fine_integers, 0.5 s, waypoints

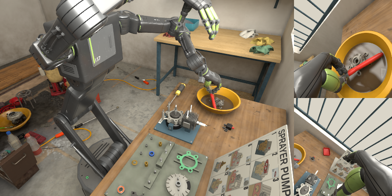R 495 5 1285, 0 0 -100, 100 0 0, 96, tips 15 -12 123, 21 106 124, 4 106 125, -13 107 122, -28 104 102. L 546 309 881, -3 21 -98, -89 -45 -6, 3, tips 15 -41 120, 21 -57 123, 5 -61 123, -10 -40 60, -21 -40 54. Base. Camera 662 -598 1476, -40 69 -60, 87 49 -2
49537,484,128493,-22216,-22202,22,9600,1492,-1204,12306,2112,10564,12424,394,10632,12533,-1256,10668,12163,-2816,10435,10223,54573,30949,88090,-25358,15572,2031,279,1453,-4122,11999,2147,-5735,12327,532,-6068,12297,-961,-3971,5952,-2093,-3960,5365,0,0,0

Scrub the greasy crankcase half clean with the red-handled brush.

49708,609,128453,-22220,-22193,41,9600,1492,-1200,12307,2112,10562,12425,393,10631,12533,-1256,10666,12164,-2816,10434,10224,54339,31302,86966,-25444,15611,2246,1182,1533,-3238,12365,2390,-6254,12500,607,-6281,12460,-957,-4023,6143,-2122,-3940,5763,-9,-19,3
